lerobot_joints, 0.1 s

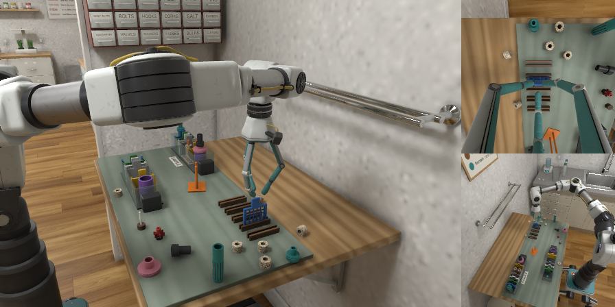R joints 116 51 -114 84 -77 83 59, 602 -286 904, 0 0 -100, -87 50 0, 22, tips 0 -17 200, 15 9 200, -15 8 200. Torso joints 269. Base. Camera 186 -972 1332, 41 83 -38, 90 -44 0
{"j1.pos": 116.1, "j2.pos": 51.2, "j3.pos": -114.1, "j4.pos": 83.6, "j5.pos": -77.1, "j6.pos": 83.0, "j7.pos": 59.0, "grip.pos": 12, "thumb_x.pos": 0.0, "thumb_y.pos": -17.5, "thumb_z.pos": 199.9, "index_x.pos": 14.9, "index_y.pos": 8.6, "index_z.pos": 199.6, "middle_x.pos": -14.6, "middle_y.pos": 8.4, "middle_z.pos": 199.6, "t1.pos": 268.5, "forward.pos": 0.0, "left.pos": 0.0, "turn_left.pos": 0.0}

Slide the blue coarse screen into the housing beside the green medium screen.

{"j1.pos": 115.1, "j2.pos": 51.1, "j3.pos": -115.4, "j4.pos": 83.8, "j5.pos": -77.4, "j6.pos": 80.9, "j7.pos": 59.1, "grip.pos": 10, "thumb_x.pos": 0.0, "thumb_y.pos": -13.5, "thumb_z.pos": 199.9, "index_x.pos": 11.9, "index_y.pos": 6.6, "index_z.pos": 199.6, "middle_x.pos": -11.6, "middle_y.pos": 6.4, "middle_z.pos": 199.6, "t1.pos": 269.4, "forward.pos": -0.1, "left.pos": 0.1, "turn_left.pos": 0.0}
